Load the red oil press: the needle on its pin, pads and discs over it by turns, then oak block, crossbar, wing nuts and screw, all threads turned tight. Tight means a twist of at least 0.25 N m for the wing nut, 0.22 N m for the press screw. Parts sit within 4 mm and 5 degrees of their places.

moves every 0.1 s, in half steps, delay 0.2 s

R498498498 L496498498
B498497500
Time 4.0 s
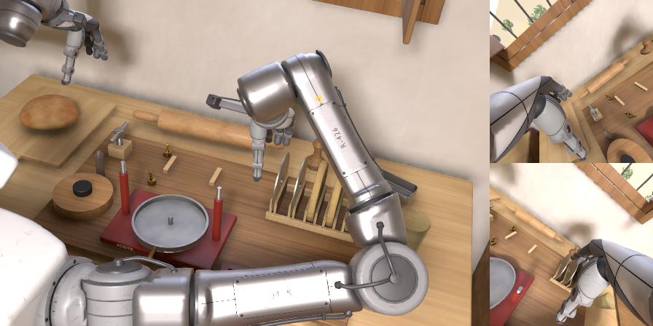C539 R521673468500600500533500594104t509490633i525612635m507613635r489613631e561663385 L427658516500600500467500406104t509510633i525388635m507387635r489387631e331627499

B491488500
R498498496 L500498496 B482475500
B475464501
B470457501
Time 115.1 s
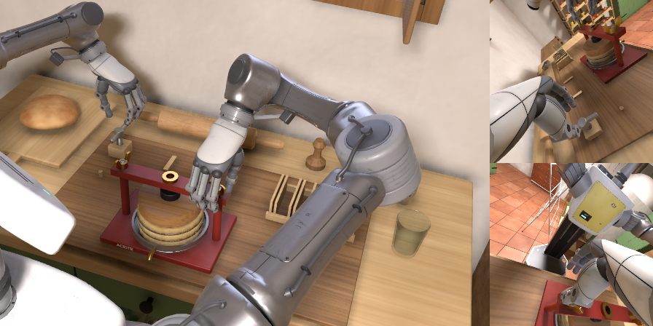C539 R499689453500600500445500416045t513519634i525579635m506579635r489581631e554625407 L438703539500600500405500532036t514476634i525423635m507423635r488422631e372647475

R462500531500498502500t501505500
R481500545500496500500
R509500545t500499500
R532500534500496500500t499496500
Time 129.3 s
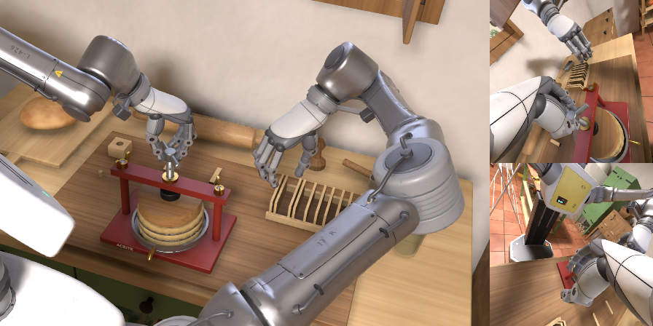C539 R532680463500600500410500456043t514521634i525581635m506581635r489581631e566625394 L476678473499600501406500465015t516467634i525437635m506435635r489441631e367602456

L498502500500540500500t498469488
L496502500500540500500t498469488
L496502500500536500500t498469488
L498502498498520500500t498470488
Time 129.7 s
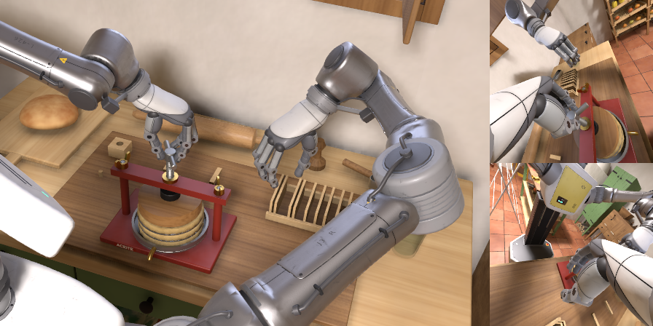C539 R532680463500600500410500456043t514521634i525581635m506581635r489581631e566625394 L476678473500600502400500492014t516467634i525437635m506435635r489442631e365608459

Lt498470488
L498502498500502500500t498469488
Lt497469488
Lt497469488
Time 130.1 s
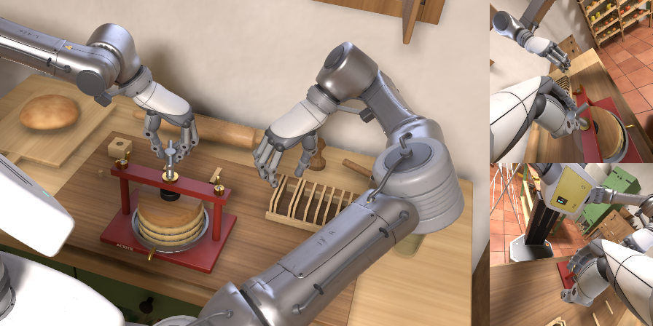C539 R532680463500600500410500456043t514521634i525581635m506581635r489581631e566625394 L476678473500600501400500505014t516467634i525437635m506435635r489442631e365610461

L498498498t497469488
Lt497469488
Lt497470488
Lt497469488
L498500498t497477492i498514495m500508497r500501500
L498502498500504500500t499492498i499505499m500503499
L498504500500510500500t500501500i500499500m500499500r500499500
hold
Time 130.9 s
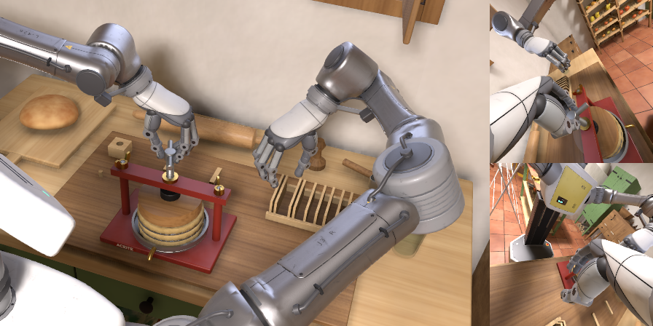C539 R532680463500600500410500456043t514521634i525581635m506581635r489581631e566625394 L476678473500600501400500505015t516467634i525437636m506435635r489442631e365611461

Lm500499500r500498500
Lt500500499i500499500m500499500
Lt500502500i500497500m500497500r500497500
Lt499505500i500491500m500494500r500491500
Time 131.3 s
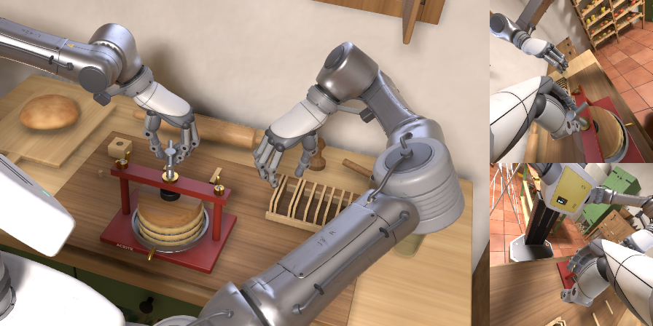C539 R532680463500600500410500456043t514521634i525581635m506581635r489581631e566625394 L476679473500600501400500509019t515469634i525435636m506433635r489440631e365612462

L498498498t499508500i500489499m500491500r500485500
Lt499509500i500489500m500490500
L498498500500502500500t499509500i500490500m500489500r500488500
L501500508500510500500t499509500i500490500m500489500r500487500
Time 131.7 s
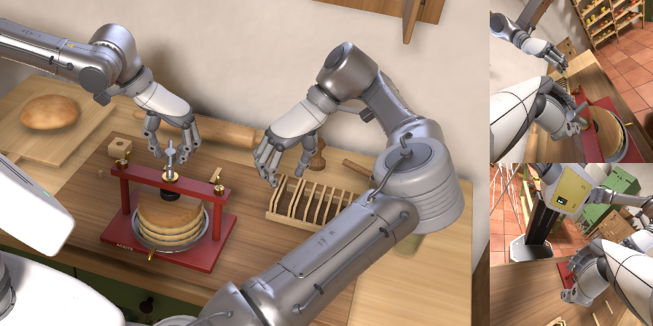C539 R532680463500600500410500456043t514521634i525581635m506581635r489581631e566625394 L476679473500600501400500509034t514475634i525425635m506425635r489428631e365612462

L507502517498516500500t498509500i500490500m500489500r500486500
L522502522m500494500
L539500521498500500500
L554500508500494500500e558498506
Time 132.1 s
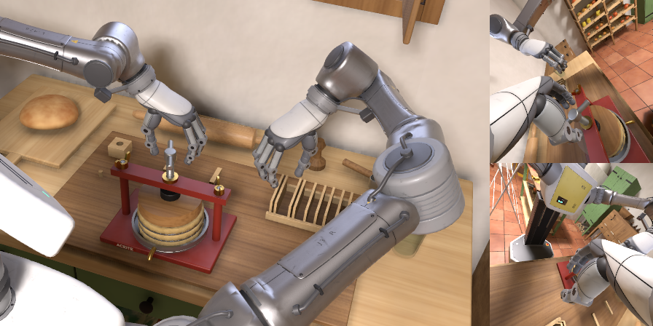C539 R532680463500600500410500456043t514521634i525581635m506581635r489581631e566625394 L477679476500600500401500517059t512487634i525412636m506411636r489412631e369617465

L559500490502490500500
L551498466502490500500
L532498448500490498500t501496500
L502500442500490498500t501495500
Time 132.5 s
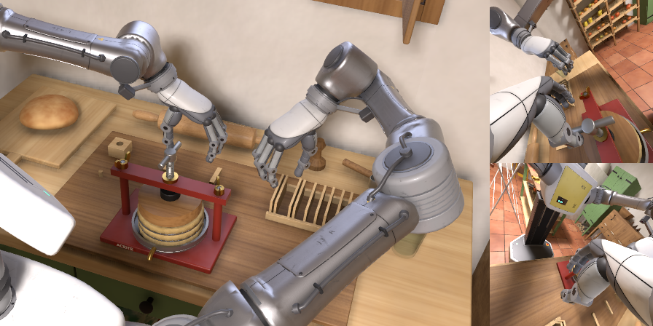C539 R532680463500600500410500456043t514521634i525581635m506581635r489581631e566625394 L490680475499600500401499511065t512492634i525410636m506410635r489410631e380614465

L474500446502488498500e482464479
L450500468500488500500e463472481
L438500495500490500500e451488488
L446502528500490500500e456506499
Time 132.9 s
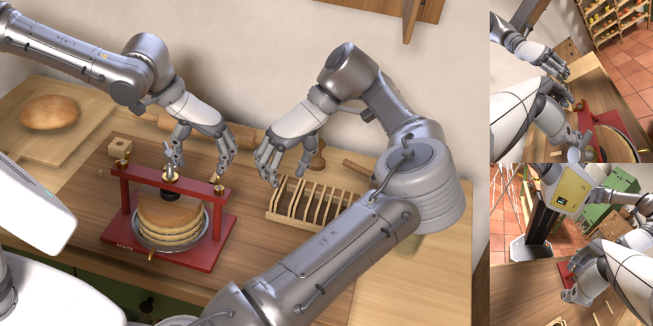C539 R532680463499600500410499456043t514521634i525581635m506581635r489581631e566625394 L488680466500600500400500505059t513485634i525410636m506410635r489409631e376607460

L464502550500490500500t499505500e473516506
L494502560500490500500t499506500e503520512
L520502556500490500500t499506500e529518514
L544500535500490500500e549510512
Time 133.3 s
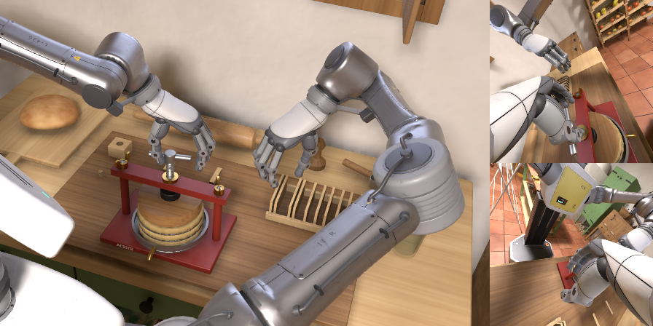C539 R532680463500600500410500456043t514521634i525581635m506581635r489581631e566625394 L479681473500600500400500497060t513486634i525410636m506410635r489409631e370608461

L555498510500490500500e560500506
L552498480502492500500e554486496
L537500457502492500500t501496500e543474487
L510500445502490498500t501495500
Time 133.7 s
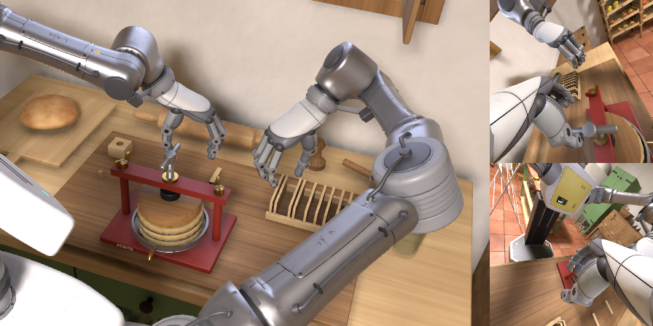C539 R532680463500600500410500456043t514521634i525581635m506581635r489581631e566625394 L489681479499600499401499489067t511493634i525410636m506410635r489409631e381607461

L480500442500490498500t501495500
L455500459500490500500t501497500
L439500485500490500500
L441502516500490500500e454500495
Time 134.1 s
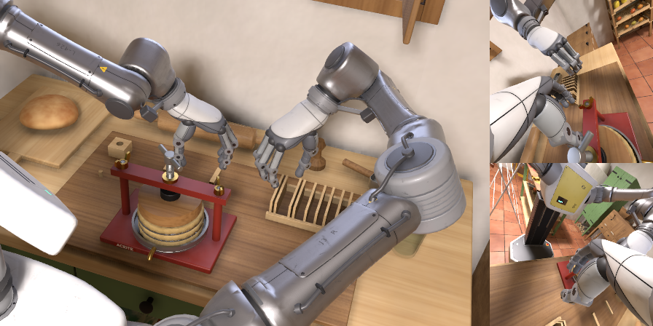C539 R532680463499600500410499456043t514521634i525581635m506581635r489581631e566625394 L490681469500600500401500483060t513486634i525410636m506410635r489409631e379601457

L453504541498490500500t499505500e468508500
L480502555500490500500t499506500e493514508
L508500559500490500500t499506500e517516515
L535500545500490500500e543512515
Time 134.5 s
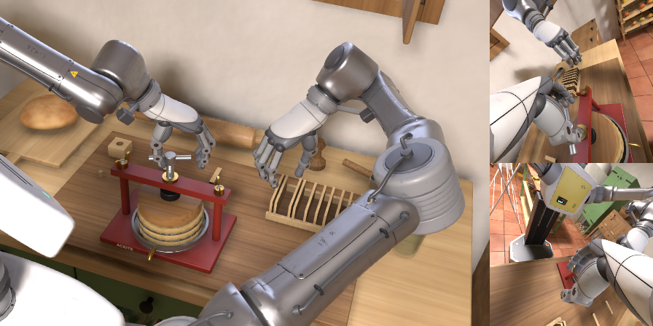C539 R532680462500600500410500456043t514521634i525581635m506581635r489581631e566625394 L479682474500600500403500475060t513486634i525410636m506410635r489409631e372601456

L550500524500490500500e557506510
L553500492502490500500t500497500
L545498467502490500500t501495501
L520498447502492498500
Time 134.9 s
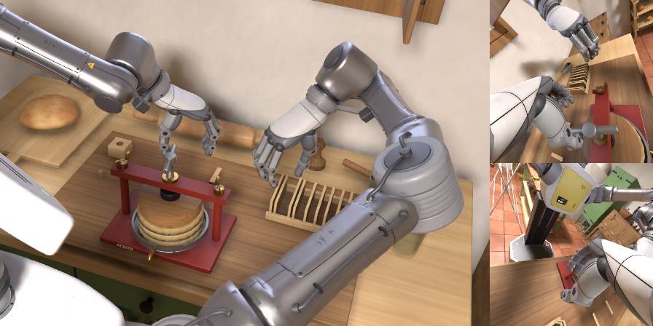C539 R532680463500600500410500456043t514521634i525581635m506581635r489581631e566625394 L487682482499600499405499468067t511494634i525410636m506410635r489409631e382602458

L494500441500490498500t501495500
L465500453500490500500
L444502474500490500500e458494493
L440502502500490500500e454500497
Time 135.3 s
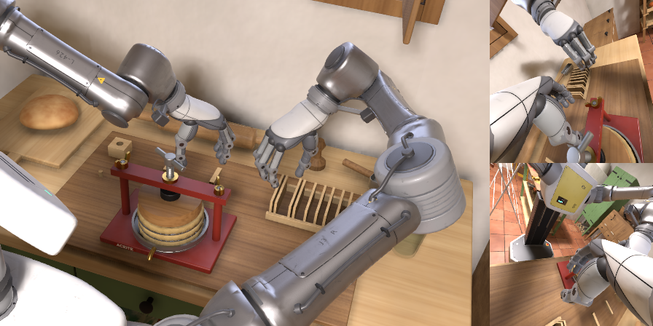C539 R532680463499600500410500456043t514521634i525581635m506581635r489581631e566625394 L490682472500600500408500461059t513486634i525410636m506410635r489409631e382598455

L446502524500490500500t499505500e460506499
L464502523t499506500e476506502
Lt499506500
hold
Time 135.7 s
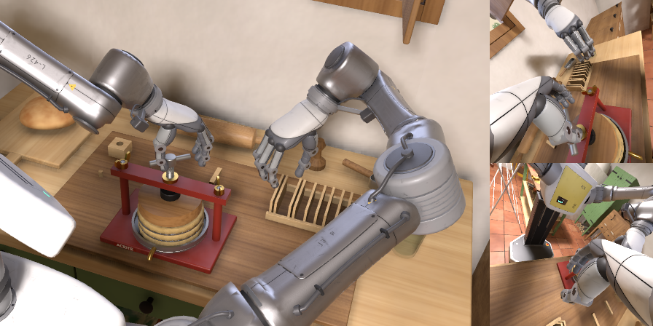C539 R532680462500600500410500456043t514521634i525581635m506581635r489581631e566625394 L479683474500600500411500454059t513486634i525410636m506410635r489409631e373599455

Lt500502500
L500498502500500500500
L500498526500496500500
L502500550500492500500
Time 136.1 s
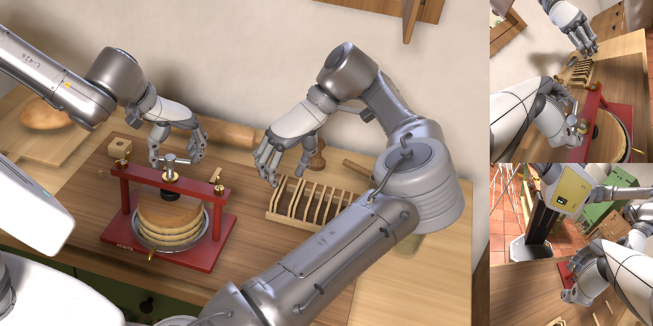C539 R532680463500600500410500456043t514521634i525581635m506581635r489581631e566625394 L478683474500600500411500454064t512490634i525410636m506410635r489409631e373599455

L522500552500490500500t500498501
L542502535500490500500e554506508
L552500506500490500500t501495501e560502504
L550498478502492498500t501494500e554500500
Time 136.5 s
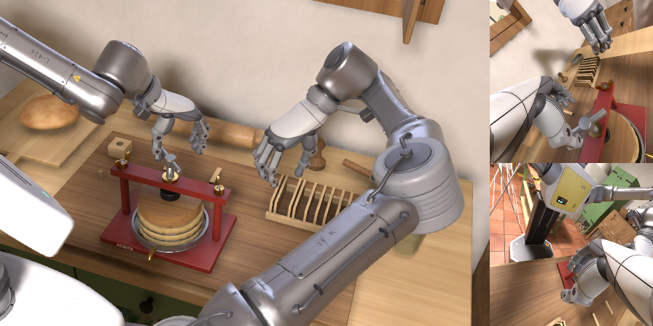C539 R532680463500600500410500456043t514521634i525581635m506581635r489581631e566625394 L482683483499600499414499449067t511493634i525410636m506410635r489409631e380600456

L531498454502492498500t501493500
L506500442502490500500
L476500446500490500500
L453500462500490498500t500500499
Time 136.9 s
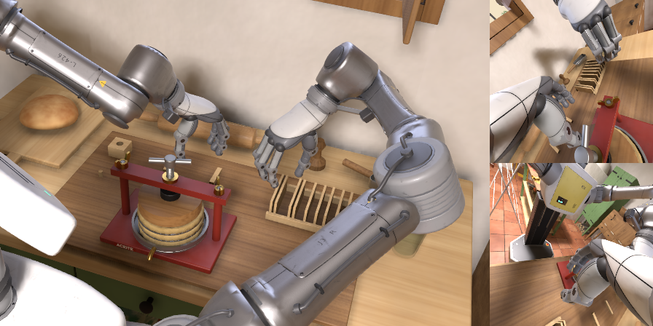C539 R532680463500600500410500456043t514521634i525581635m506581635r489581631e566625394 L490684479499600500417499444060t512487634i525410636m506410635r489409631e387598455

L441502490500490498500t500503499
L441502518498490500500t499506500
L455502543498490502500t499508500e474504502
L478500559500490502500t499506500e498504504
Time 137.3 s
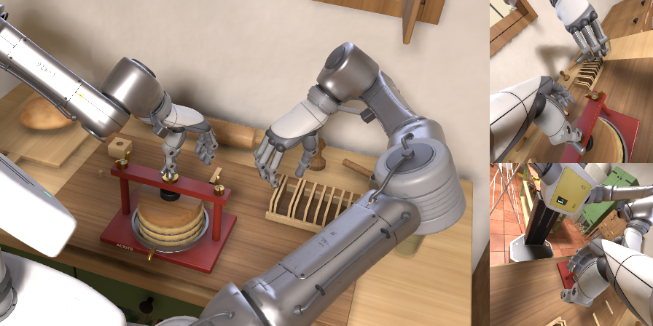C539 R532680462500600500410500456043t514521634i525581635m506581635r489581631e566625394 L482684473500600500422500437056t513483633i525410636m506410635r489409631e377599455

L510500557502490500500t500503500e523508508
L535500545500490500500
L549500518500490500500t500498500
L553500490502490500500t501495500
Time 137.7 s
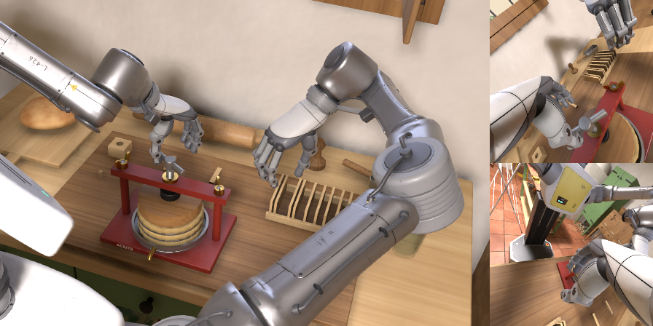C539 R532680463500600500410500456043t514521634i525581635m506581635r489581631e566625394 L480685484500600500427500431067t511493634i525410636m506410635r489409631e380599456

L541500463502490500500t501494500
L520500445502490500500e531490490
L488500443500490498500t500497501e503486490
L461500451500490498500
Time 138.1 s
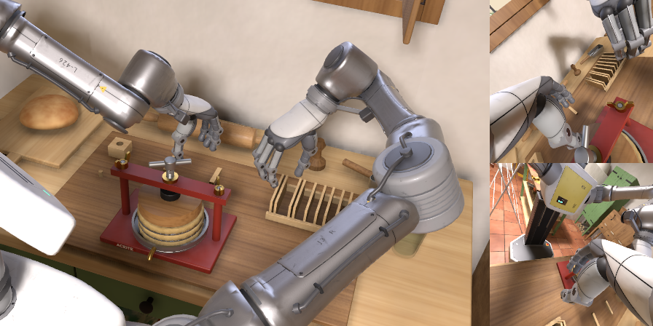C539 R532680463500600500410500456043t514521634i525581635m506581635r489581631e566625394 L489685482499600499432499426062t512488634i525410636m506410635r489409631e389598455

L441500478500490500500t500502501
L438502503500492500500t499505500
L448502520500492500500t499507500
L466500528500494500500t499506499
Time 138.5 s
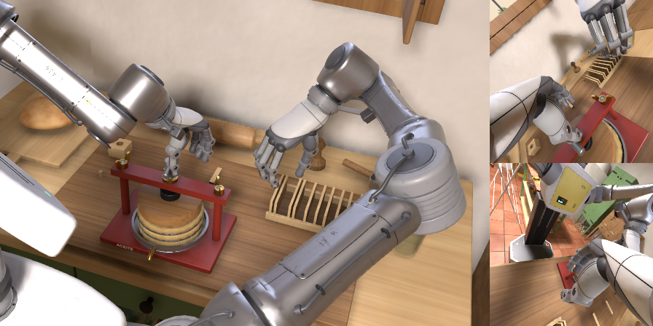C539 R532680462500600500410500456043t514521634i525581635m506581635r489581631e566625394 L481685475500600500438500422057t513483635i525410636m506410635r489409631e381597454

L487500511
L501498492t500501500i500501500m500502500r500502500
L503498484500500502500i500505500m500505500r500505500
L499498488t500499500i500508500m500509500r500508500
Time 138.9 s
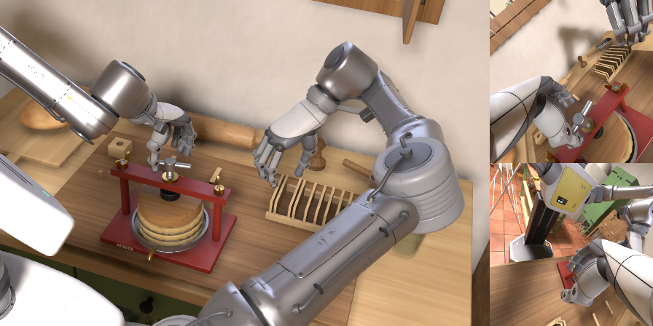C539 R532680463500600500410500456043t514521634i525581635m506581635r489581631e566625394 L476686478500600500441500419064t512490634i525410636m506410635r489410631e378598454

L495498492t500499500i500510500m500505500r500510500
L492498493i500505500m500505500r500505500
L495498492t500499500i500501500m500501500r500504500
L495498492t501490499i500504499m500503499
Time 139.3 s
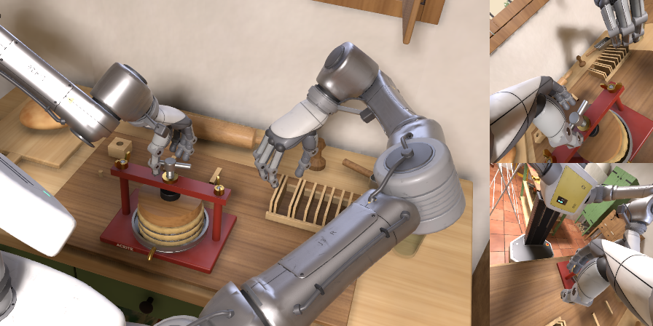C539 R532680463500600500410500456043t514521634i525581635m506581635r489581631e566625394 L476686476499600500441500419054t512490634i525420636m506418636r489420631e378597454

L495500492t500498500i500502500m500502500r500501500e502498498
L495500492t500498500m500502500
Lt500497500
Lt501494500
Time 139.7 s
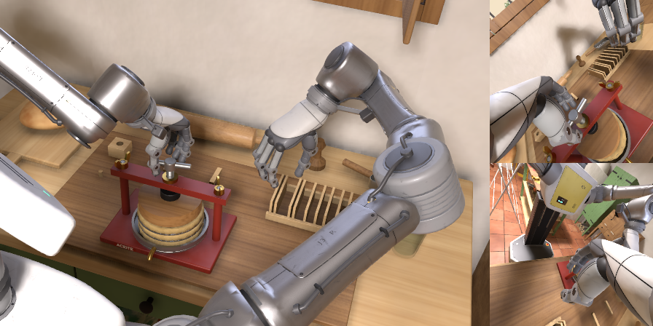C539 R532680463500600500410500456043t514521634i525581635m506581635r489581631e566625394 L475686474499600500441500419047t513485634i525422635m506421635r489422631e378596453

L498498498t501494500
Lt501495500
Lt500493499i500505499m500502499
Lt501483497i499510498m500506499
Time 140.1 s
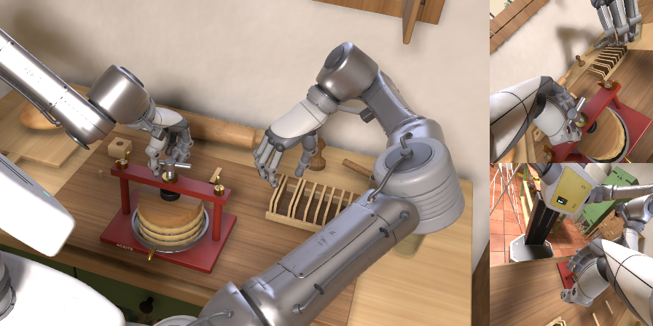C539 R532680463500600500410500456043t514521634i525581635m506581635r489581631e566625394 L475686474499600500441500419041t514479634i525422636m506422635r489421631e378596453

L496498498500508498500t500499500i500499500m501500500
L498498500500524498500
L498498500500534500500t499508502m500497501
L498500500500536500500t499503501
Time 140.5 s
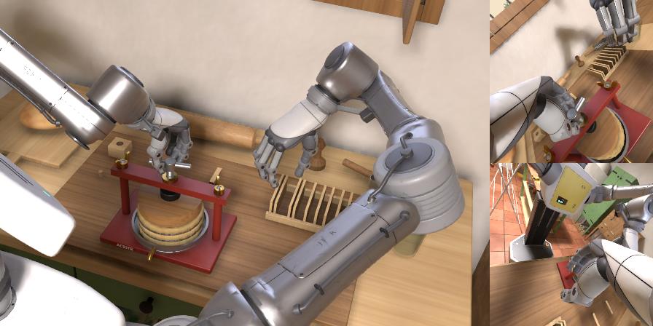C539 R532680463500600500410500456043t514521634i525581635m506581635r489581631e566625394 L475686474500600500437500422030t515472633i525426635m507424635r489421631e376597454

L498500498500536500500
L498498498500538500500e490502499
L498498500500538498500
L500498500500536498500
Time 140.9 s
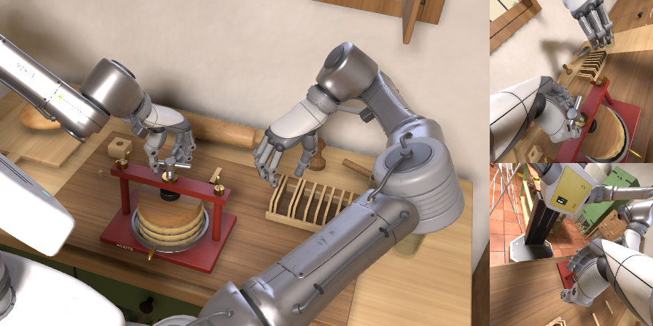C539 R532680463500600500410500456043t514521634i525581635m506581635r489581631e566625394 L475686474499600500418499443038t514477634i525422635m506422635r489421631e372598454

L500498500498536500500
L500498500498538500500
L498500500500538500500
L498498498500536500500t500499500
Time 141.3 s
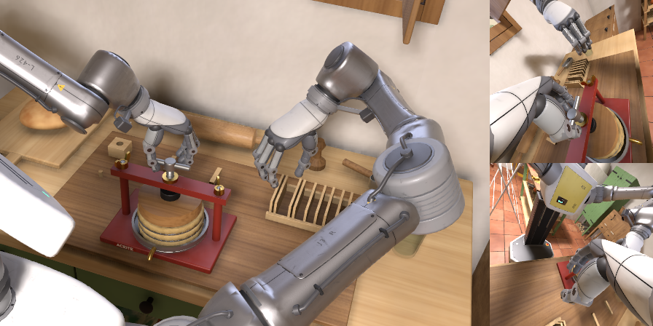C539 R532680463500600500410500456043t514521634i525581635m506581635r489581631e566625394 L475686474500600500404500471039t514477634i525422635m506422635r489421631e372597453

L498498498500536500500t500498499
L498500498500538500500
L498500498500538500500
L500498498500538500500
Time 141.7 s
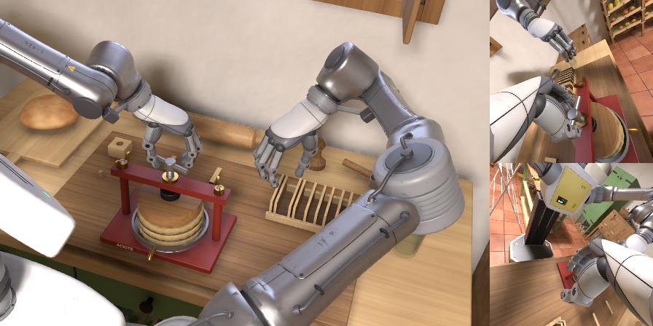C539 R532680463500600500410500456043t514521634i525581635m506581635r489581631e566625394 L476686474500600500400500495038t514477634i525422635m506422635r489421631e369605459

L500498498500538502500t500499500e506554531
L500498500500538502500
L502498500498532500500
L500498500498522500500
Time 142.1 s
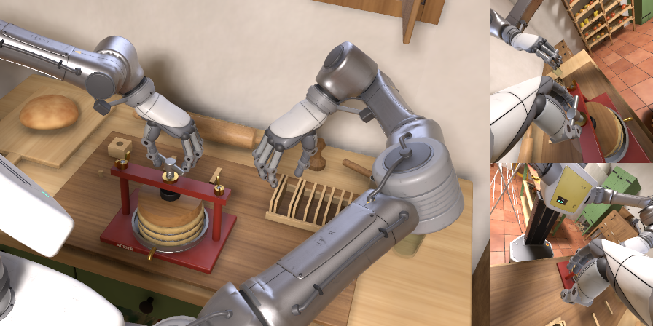C539 R532680463500600500410500456043t514521634i525581635m506581635r489581631e566625394 L476686474500600501403500523038t514477634i525422635m506422635r489421631e369616464

L500498500500516502500
L502498500500514502500t500498500
L502498500500514500500i500502500
L500498500500512500500
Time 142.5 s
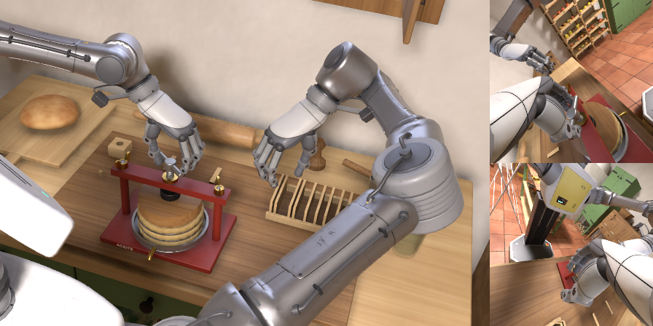C539 R532680463500600500410500456043t514521634i525581635m506581635r489581631e565625394 L476686474500600500407500538038t514477634i525421636m506422635r489421631e370620467

L500498500500510500500i501501500
L502498500500510500500
L500498500500508502500
L500498500500506502500t500497500i501502499
